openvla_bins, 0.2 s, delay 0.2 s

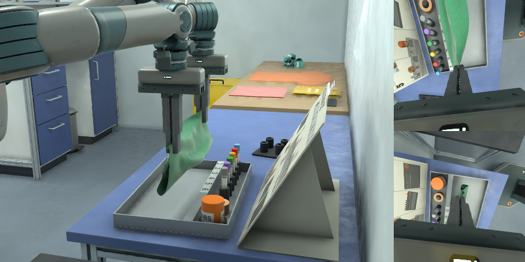R -50 33 986, 1 96 27, -97 -5 24, 3. L 14 -36 1234, 1 96 27, -97 -6 24, 3. Base. Camera 472, -1 -96 -27

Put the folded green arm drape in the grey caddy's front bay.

124 153 136 127 128 123 0 124 152 135 126 128 123 0 128 128 128
